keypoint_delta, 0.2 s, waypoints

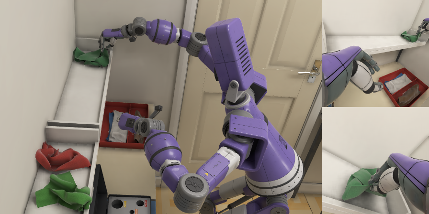R -200 899 1667, -37 93 5, -92 -38 13, 0, tips 15 38 125, 25 47 125, 6 50 127, -10 43 56. L -28 973 1204, 10 70 70, 97 9 -23, 30, tips 15 -24 124, 24 -69 126, 6 -70 126, -10 -40 66. Base. Camera 1305, 6 59 80, 100 -9 0

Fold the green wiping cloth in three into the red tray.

R500498500t502524490i496492497m499486492r500499500 L500500500504500499496500501t500500500i500500500m500500500r500500500 B500500500
